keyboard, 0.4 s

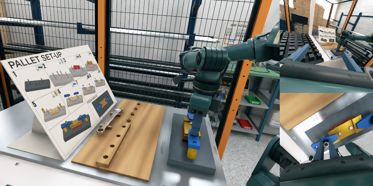R 189 279 451, 0 100 1, 48 -1 88, 16. L 370 89 -32, -72 7 70, 70 -3 72, 110. Base. Camera 376, 3 37 93, 100 -8 0

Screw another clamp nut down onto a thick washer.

R> z13
